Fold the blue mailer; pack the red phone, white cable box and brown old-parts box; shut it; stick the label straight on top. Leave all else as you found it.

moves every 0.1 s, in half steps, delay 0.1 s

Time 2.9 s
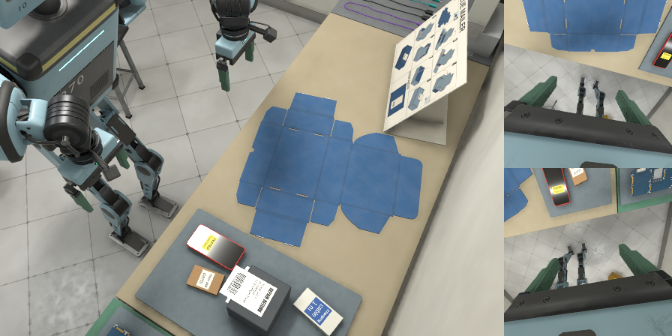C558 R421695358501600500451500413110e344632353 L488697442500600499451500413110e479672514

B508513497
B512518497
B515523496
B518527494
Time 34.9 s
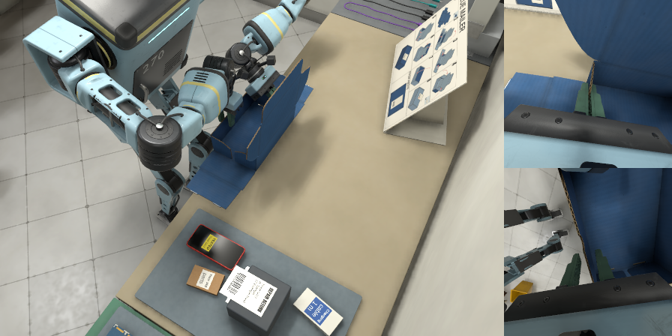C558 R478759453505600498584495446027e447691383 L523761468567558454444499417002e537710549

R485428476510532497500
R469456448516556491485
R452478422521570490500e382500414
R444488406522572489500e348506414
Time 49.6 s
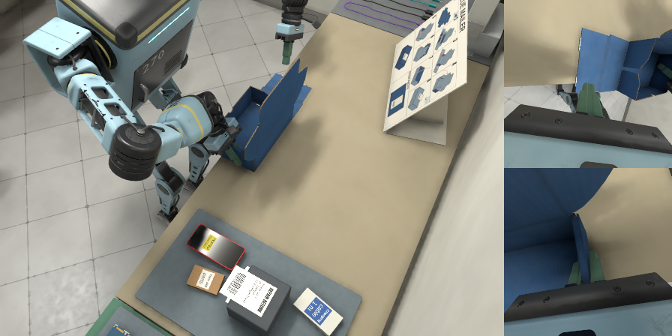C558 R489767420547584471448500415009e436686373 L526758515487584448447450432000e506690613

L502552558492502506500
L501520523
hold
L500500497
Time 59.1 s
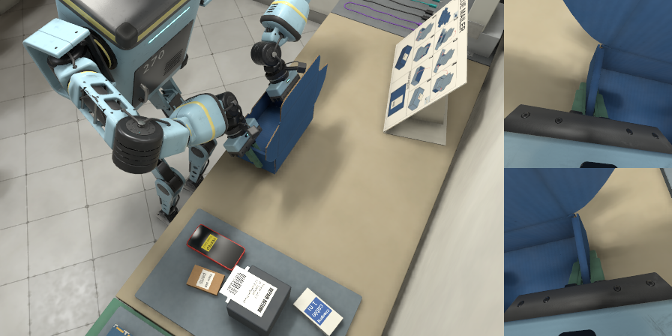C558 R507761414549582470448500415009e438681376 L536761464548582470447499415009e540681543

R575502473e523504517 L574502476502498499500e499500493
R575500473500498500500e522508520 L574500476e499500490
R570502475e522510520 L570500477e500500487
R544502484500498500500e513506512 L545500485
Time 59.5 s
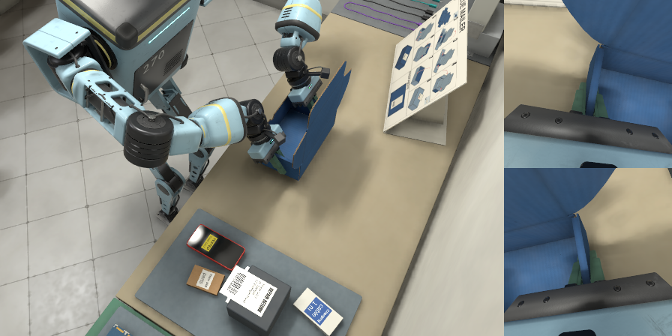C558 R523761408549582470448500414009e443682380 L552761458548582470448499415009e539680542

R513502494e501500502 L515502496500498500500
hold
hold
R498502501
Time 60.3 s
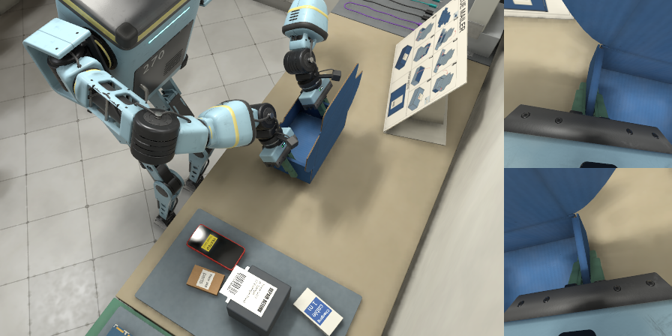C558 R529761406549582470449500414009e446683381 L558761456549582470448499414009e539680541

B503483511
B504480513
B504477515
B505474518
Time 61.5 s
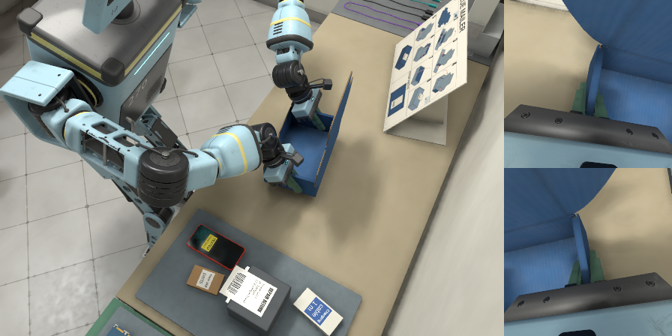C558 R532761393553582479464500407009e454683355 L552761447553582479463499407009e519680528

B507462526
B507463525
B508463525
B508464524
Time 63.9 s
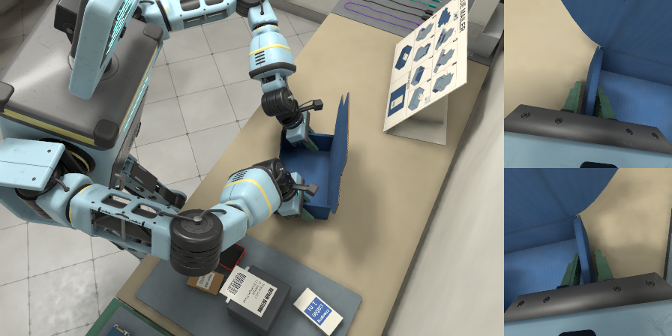C558 R539766376556582492486500401026e471686322 L546766434556582491486499401026e496683504

hold
R490454501501500507500 L488454502501500507500
R476408499503500519526 L474404506504502517506e484428519
R462392495505502537500e482448473 L463384513508514528500
R447420487508504556540 L454406523511528538509
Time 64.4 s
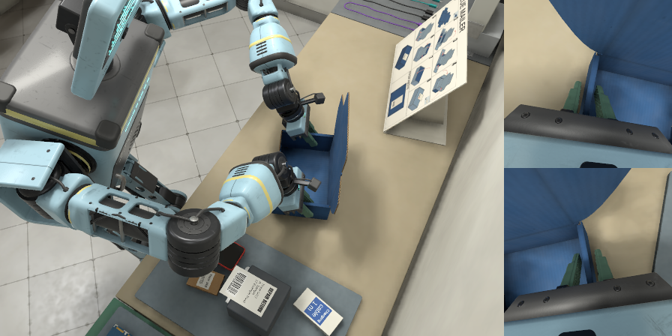C558 R536756376550586493486500401027e470680320 L544756434551586492485500401026e495676506

R450448475510508565540 L470422536510548533500
R458466462512510563540 L489434546507562520504
R455482459510514546533 L500442555504568515500
R451492458506516519500 L504448554504566515500e476516546
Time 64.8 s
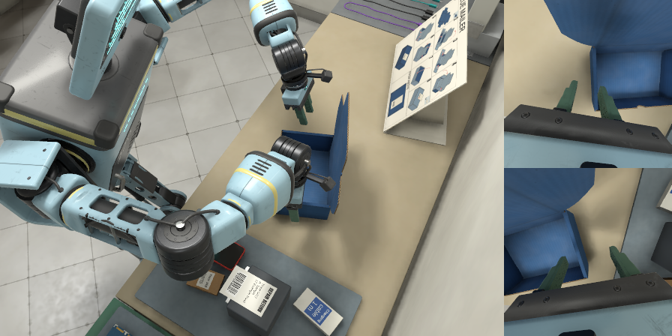C558 R526744371509600498480500402085e468677317 L537738442528595487454501411039e488667516

R441498455501518504500 L510444549505568512500e484524534
R423500455498520501500 L520440536498572507500
R403498457498520501500e442484426 L532434522490576503500
R380500458501522502500e430486420 L548436507487580500500
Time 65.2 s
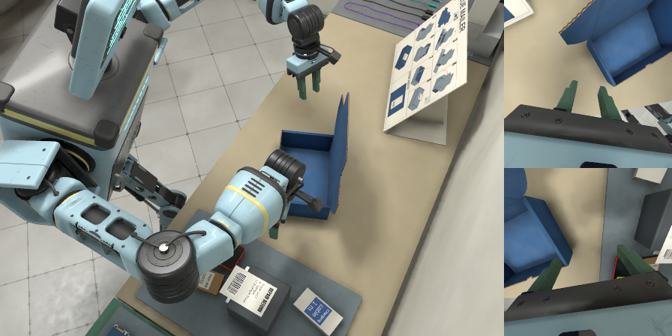C558 R512743362501600500467500405103e461676305 L539726452511597478416497446039e484670524

R370500461501522502500e422486424 L559444489486576496500
R367500464500518503500 L570464475486566493500
R372500470500516503500 L576486469488554489500
R414502482500512503500 L554502477492534491500
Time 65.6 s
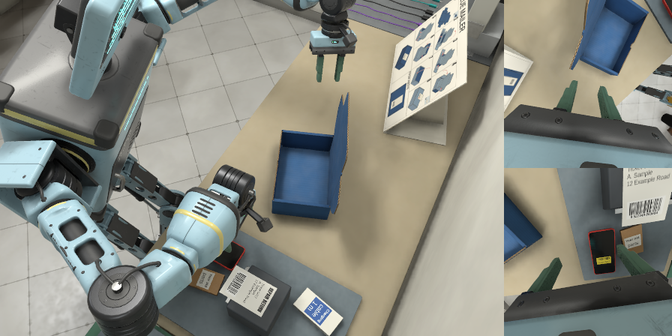C558 R485743353501600500454500411103e445673289 L552713451497594465400496499039e490671514

R466498494500504500500
hold
hold
L502500499
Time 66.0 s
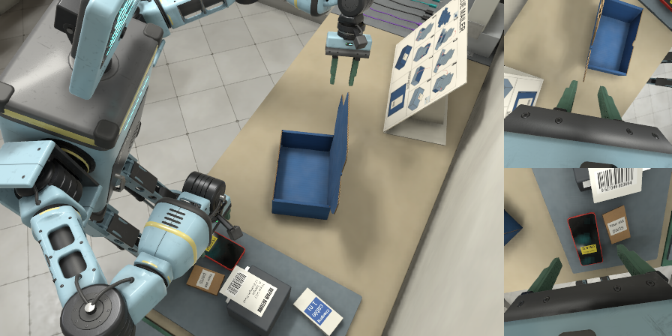C558 R474743351501600500449501414103e438674284 L558714448495593463401500514039e494673506

hold
R500502497
R499502496
R497500497
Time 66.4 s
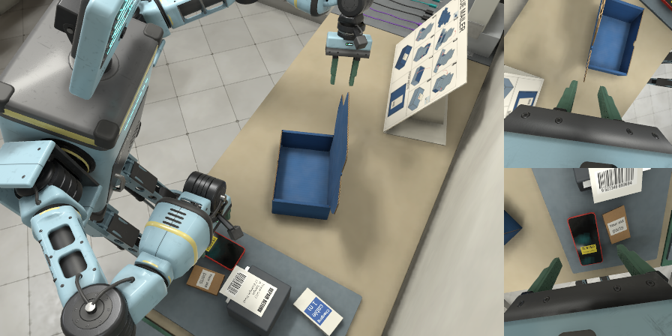C558 R474743350500600500449500414103e438674284 L559714448495593463401500514039e494673506

hold
R500500500
hold
R495504504500500500485
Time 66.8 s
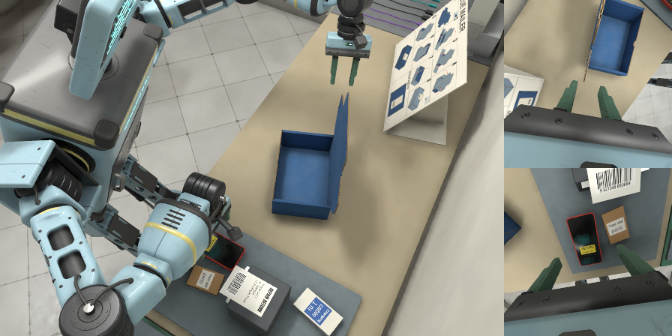C558 R474743350500600500449500414103e437675283 L559714448495593463401500514039e494673506

R480516520498502501500
R472532529498504501500
R483554520e522518510
R494570508
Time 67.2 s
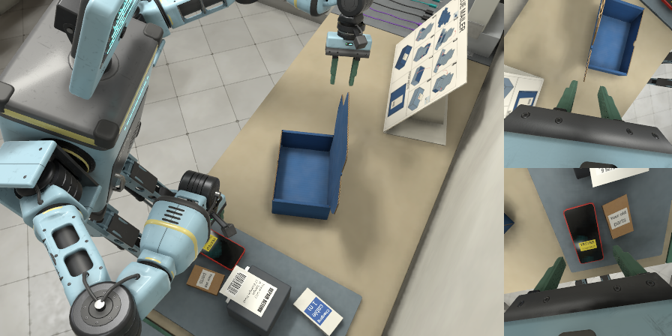C558 R470748354500600499448499415088e440676285 L558714448495593463401500513039e494673506

R500574500
R499570498
R499550498
R500528500
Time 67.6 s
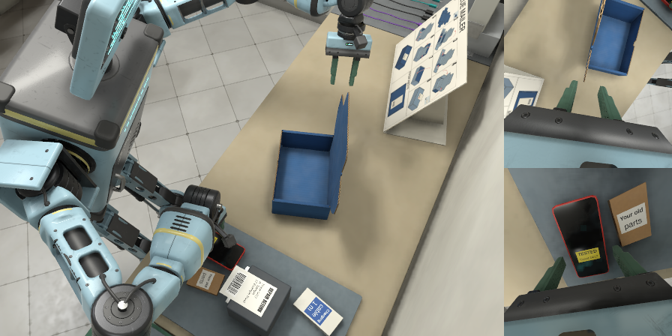C558 R469764354499600499448499415088e444684286 L559714448495593463401500513039e494673506

R501516502
R500508500
hold
hold
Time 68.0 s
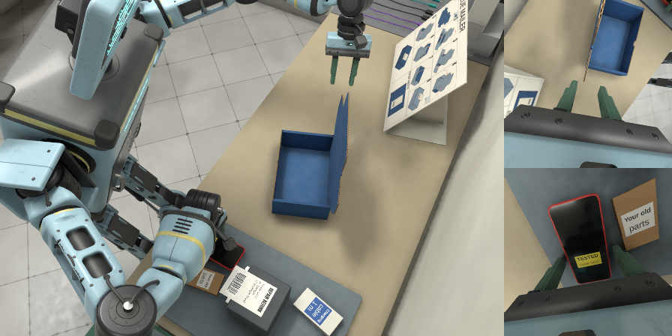C558 R470767354500600499448499415088e444686287 L559714448495593463401500513039e494673506

R500500500500500500460
R500500500500500500460
R500500500500500500460
R500500500500500500460
R500500500500500500490
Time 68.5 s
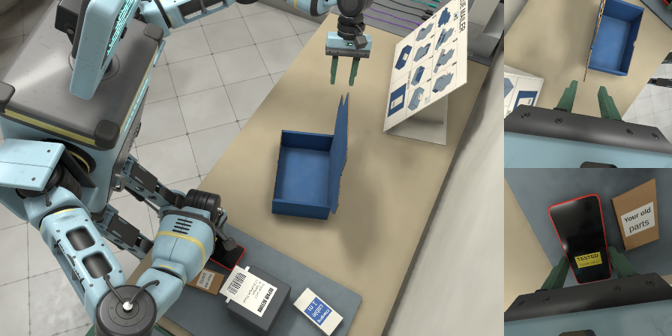C558 R470767354500600499448499415072e444686286 L559714448495593463401500513039e494673506

R500500500500500500490
R500500500500500500490
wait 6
R498500501
hold
hold
R500450500e492468496
R501402502e484442493
R503386500502496499500e477440491
R506402500501488502500e481450493
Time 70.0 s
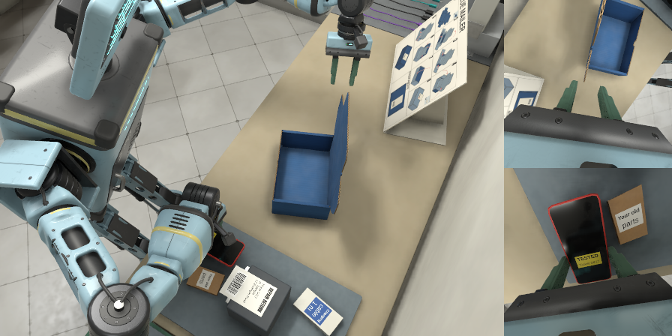C558 R470756354500600500448500415071e442680286 L559713448495593463401501514039e494673506

R530440501500464500500e503470510
R561478504500440500500e524492519
R597500509500428500500e547506534
R628500515500426500500e564502553
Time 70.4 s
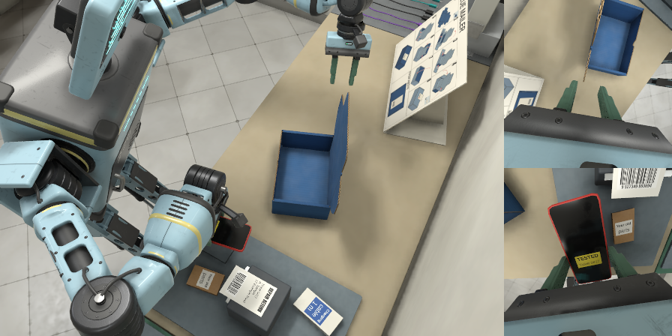C558 R476743355500600500472500404071e443674287 L558713448495593463401500514039e494673506

R646498523500426497500e574504568
R651498532500428497500e576510580
R640502544500426497500e576520590
R623496555502426496500e569516596
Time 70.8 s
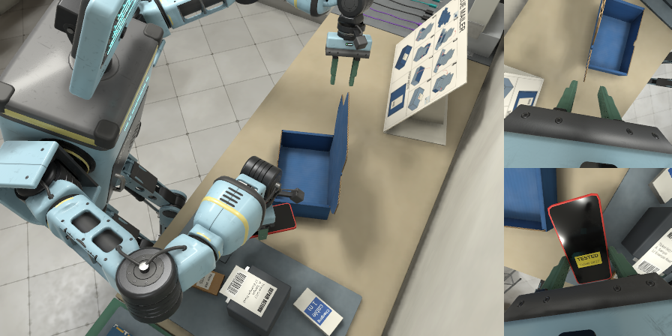C558 R506743360498600500527500404071e458676301 L558714448495593463401500513039e494673506

R591504570500426497500e557518596
R566498583500428497500e546514595
R545504596500426497500e540516597
R535510606500426497500e534518602
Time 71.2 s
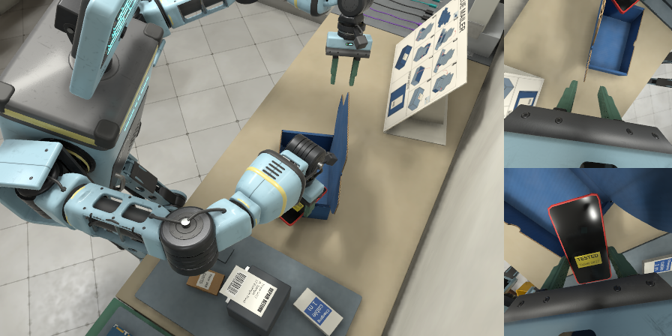C558 R526743374499600500574501432071e471679322 L559713448495593463401500514039e494673506

R527512619500426497500e528516613
R517512619500432497500
R508506577500458497500
R499502527
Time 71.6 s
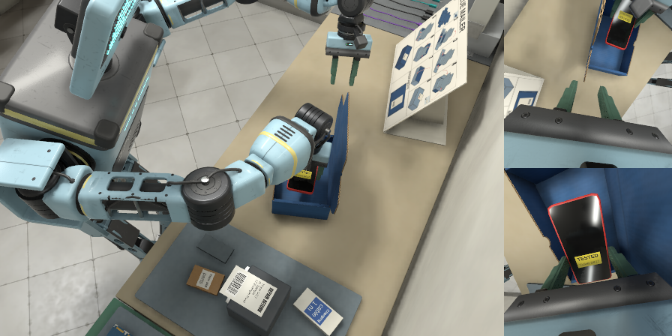C558 R532745399499600499598500480071e477683346 L559713448495593463401500514039e494673506

R500498500502498499500
hold
hold
hold
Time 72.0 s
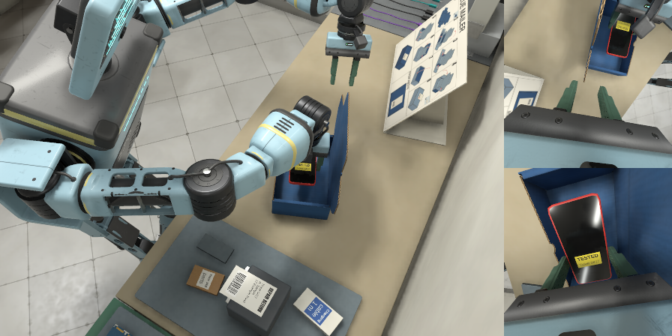C558 R532746402500600500599500487071e477684349 L559714447495593463401500514039e494673506

hold
R500540500
R500578500
R498596501
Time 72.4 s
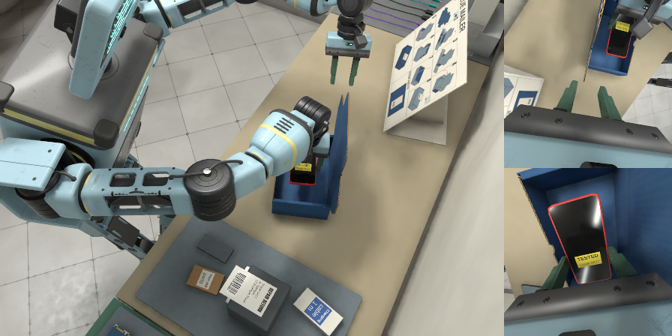C558 R532749402500600500599500487071e477686349 L558713448495593463401500514039e494673506

R500584500e501542510
R498562501e498528510
R500532500
R500514500
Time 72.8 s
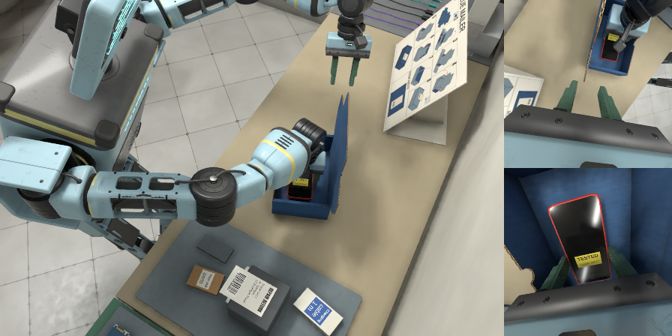C558 R532767402500600500599500487071e477696351 L559714448495593463401500513039e494673506

R500512500500500500511
hold
hold
hold
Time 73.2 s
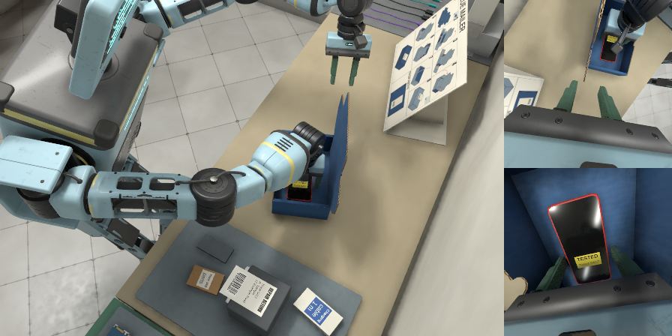C558 R532770402500600500599500487082e477697352 L559714448495593463401500513039e494673506

hold
hold
R499450498
R499400496501500502506
R493386482500498500500e501432465
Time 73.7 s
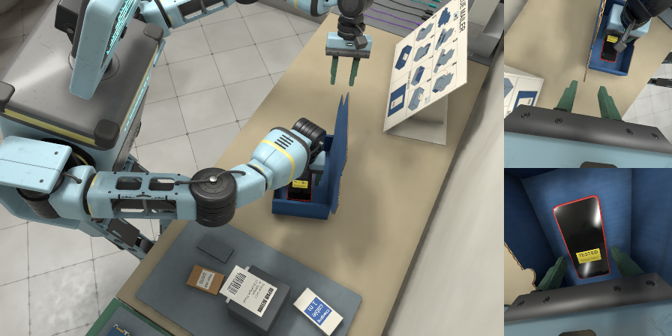C558 R532762402500600500599500487082e477695351 L559714448495593463401500514039e494673506

R482402466500492500500e497434450
R477434433500482500500
R475466403501472502500
R473486379500466503500
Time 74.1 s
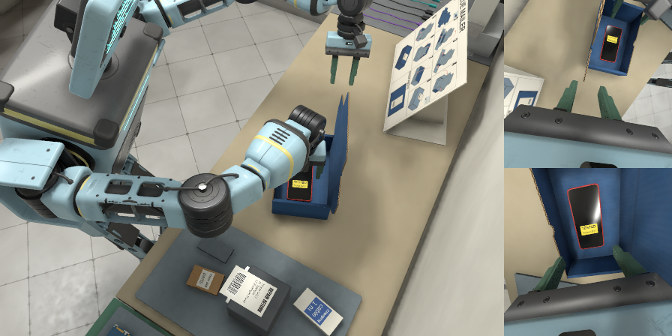C558 R528745392501600500600499497088e476682339 L558713448495593463401500513039e494673506

R475490369500464503500e460492387
R478494369501464502500e454490397
R479494373500464500500e451494408
R485492377500466500500e450498419
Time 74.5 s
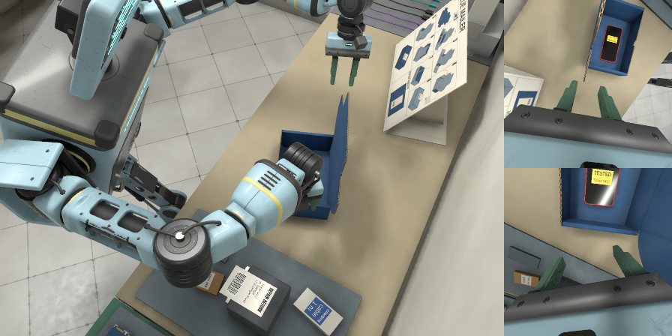C558 R523742364500600500597500523088e468681315 L558714448495593463401500513039e494673506

R489496376498466501500e450504429
R498500381498466501500e459506446
R511498386500466500500e465502459
R527502393500464500500e482506479
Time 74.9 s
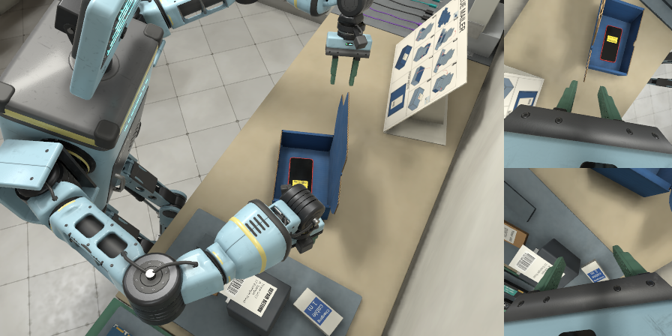C558 R522742337500600500588500548088e457681299 L558714448495593463401500513039e494673506

R544502400500464500500e499508498
R556506411500468500500
R563506420499472498500
R553506439499478498500
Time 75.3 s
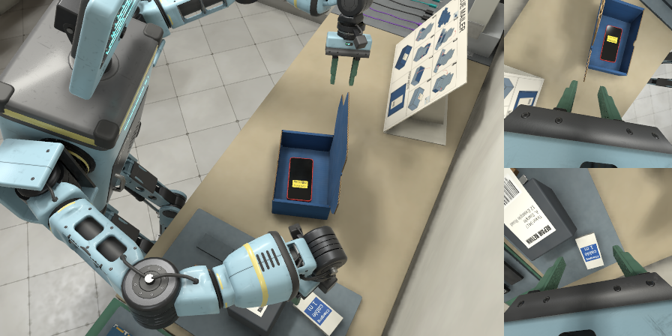C558 R532742316500600501573500568088e456683298 L558714448495593463401500513039e494673506

R527504470
R508500494
hold
hold
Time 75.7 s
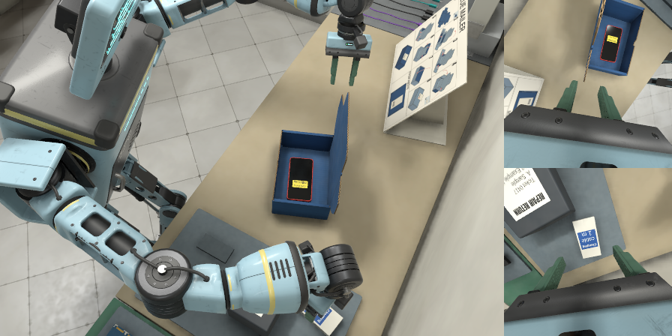C558 R537743310500600500568500573088e460685302 L558714448495593463401500513039e494673506

hold
hold
R501500502
hold
hold
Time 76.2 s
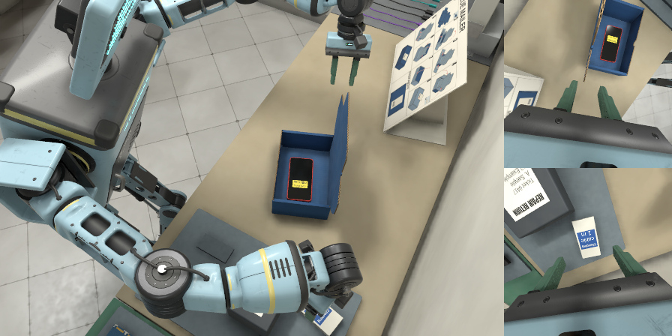C558 R537743310500600500568500573088e460685303 L559714448495593463401500514039e494673506

R500502500
hold
R500506500
R497538503
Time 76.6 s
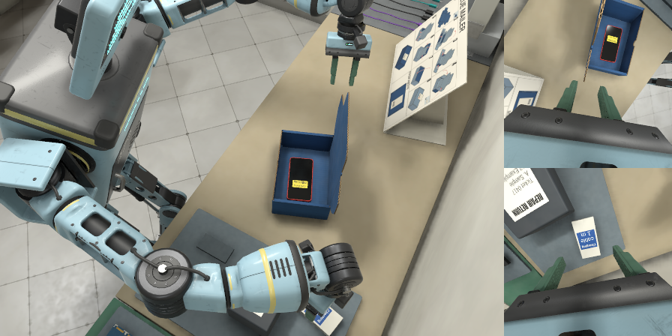C558 R537743310500600500568500573088e460685303 L559714448495593463401500514039e494673506

R494578505
R495598504e504542505
R498598501500500500488e508542512
R500570500
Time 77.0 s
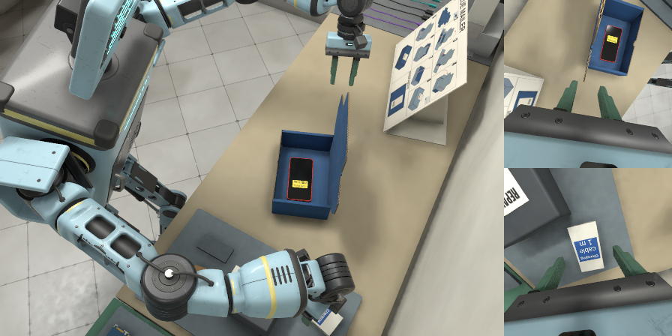C558 R536760311500600500568500573088e460691303 L559714448495593463401500513039e494673506

R500542500
R501518502
R500510500
hold
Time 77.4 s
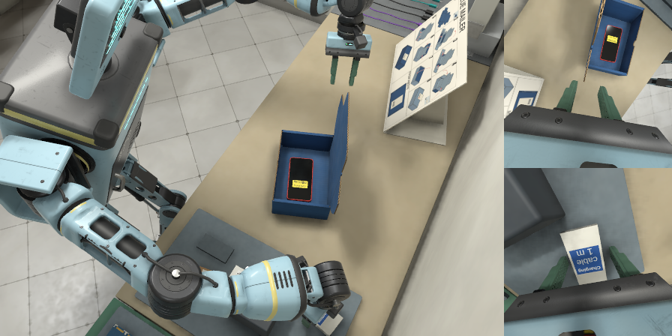C558 R536768311500600500568500573076e461697305 L558714448495593463401500513039e494673506

R500502500
R500500500500500500460
R500500500500500500460
R500500500500500500460
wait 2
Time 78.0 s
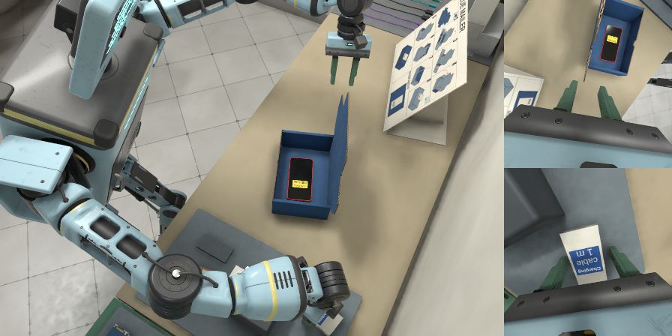C558 R536769311500600500568500573070e461697305 L559714448495593463401500514039e494673506

R499500498500500500460
R500500500500500500490
R500500500500500500490
R500500500500500500490
R500500500500500500490
